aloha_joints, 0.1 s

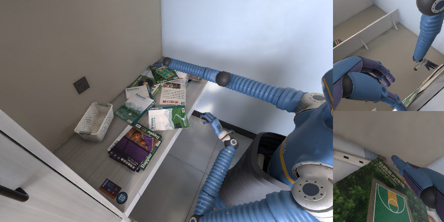R joints 87 21 -58 28 24 -56 52, 1140 -490 761, 16 -13 -98, 77 -60 21, 31, tips 62 120 84, 27 161 111, 4 172 118, -18 159 117. L joints 46 27 -79 133 -55 -71 75, 552 -110 797, 86 -31 -40, -38 14 -91, 53, tips 15 -7 144, 23 -75 142, 6 -75 142, -10 -75 137. Torso joints 220. Camera 433 611 1643, 34 -58 -74, -87 -50 -1
[0.807, 0.466, -1.379, 2.322, -0.953, -1.232, 1.307, 0.45, 0.015, -0.007, 0.144, 0.023, -0.075, 0.142, 0.006, -0.075, 0.142, -0.010, -0.075, 0.137, 1.514, 0.366, -1.005, 0.480, 0.413, -0.979, 0.899, 0.27, 0.062, 0.120, 0.084, 0.027, 0.161, 0.111, 0.004, 0.172, 0.118, -0.018, 0.159, 0.117, 0.220]

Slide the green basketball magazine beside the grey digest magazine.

[0.807, 0.466, -1.379, 2.322, -0.953, -1.232, 1.307, 0.45, 0.015, -0.008, 0.144, 0.023, -0.075, 0.142, 0.006, -0.074, 0.142, -0.011, -0.075, 0.137, 1.509, 0.363, -1.005, 0.475, 0.410, -0.971, 0.903, 0.27, 0.062, 0.120, 0.084, 0.027, 0.160, 0.111, 0.004, 0.172, 0.118, -0.018, 0.163, 0.112, 0.220]
